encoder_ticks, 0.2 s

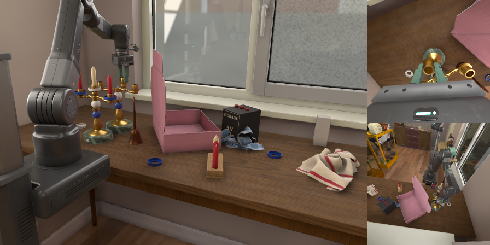R joints -20 42 64 0 74 -148, 634 136 1100, 1 0 -100, -21 -98 0, 27. Torso joints 535. Base. Camera -624 -757 1373, 87 39 -31, 41 -91 2
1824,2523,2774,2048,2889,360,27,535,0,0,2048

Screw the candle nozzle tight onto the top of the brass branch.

1804,2458,2833,2047,2901,352,0,535,0,0,2048
